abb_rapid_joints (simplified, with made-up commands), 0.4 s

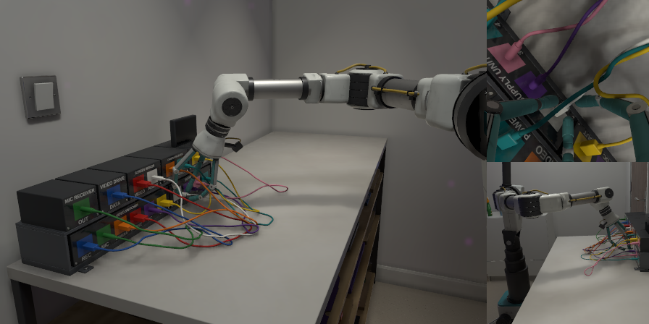R joints 100 58 -91 90 -108 68 105, 722 -318 48, 48 -6 -87, -30 93 -22, 25, tips 0 -21 199, 16 9 199, -15 9 199. Torso joints 247. Base. Camera 199 549 393, 37 -89 -25, -93 -38 -1
MoveAbsJ [100.0,57.8,-91.3,89.7,-108.3,68.2,104.8], v10, fine, tool0;
g_MoveTo 25.4;
Set_thumb [0.0,-21.1,199.2];
Set_index [15.9,8.9,199.0];
Set_middle [-15.4,9.2,199.1];
Set_torso [246.7];
Set_base [0.0,0.0,0.0];

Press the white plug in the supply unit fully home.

MoveAbsJ [99.6,57.6,-91.3,89.2,-108.5,67.6,104.7], v20, fine, tool0;
g_MoveTo 23.3;
Set_thumb [0.0,-17.6,199.1];
Set_index [14.8,8.5,199.2];
Set_middle [-13.9,8.4,199.3];
